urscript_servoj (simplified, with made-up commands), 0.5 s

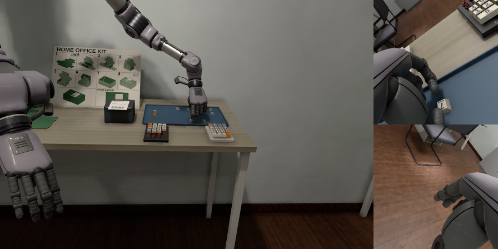R joints 22 -13 63 -16 -49 8, 611 -158 93, 0 0 -100, 100 0 0, 96, tips 15 -12 123, 26 105 124, 5 106 125, -16 106 122, -40 102 103. L joints -2 45 60 89 -52 -77, 353 563 21, -1 0 -100, -83 56 0, 11, tips 15 -28 108, 23 -65 110, 5 -43 74, -11 -40 66, -27 -38 60. Torso joints 612. Base. Camera 1139 -298 460, -64 67 -38, 70 71 6
right: servoj([0.3921, -0.2196, 1.0938, -0.2834, -0.8544, 0.1330])
right: rq_move(0)
right: set_thumb([0.015, -0.012, 0.123])
right: set_index([0.026, 0.105, 0.124])
right: set_middle([0.005, 0.106, 0.125])
right: set_ring([-0.016, 0.106, 0.122])
right: set_little([-0.040, 0.102, 0.103])
left: servoj([-0.0342, 0.7846, 1.0398, 1.5592, -0.9128, -1.3465])
left: rq_move(224)
left: set_thumb([0.015, -0.028, 0.108])
left: set_index([0.023, -0.065, 0.110])
left: set_middle([0.005, -0.043, 0.074])
left: set_ring([-0.011, -0.040, 0.066])
left: set_little([-0.027, -0.038, 0.060])
set_torso([0.612])
set_base([0.000, 0.000, 0.0000])

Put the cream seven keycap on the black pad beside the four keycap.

left: servoj([0.0226, 0.7501, 0.9381, 1.5590, -0.9245, -1.4367])
left: rq_move(246)
left: set_thumb([0.015, -0.033, 0.108])
left: set_index([0.022, -0.060, 0.110])
set_base([0.000, 0.000, 0.0004])
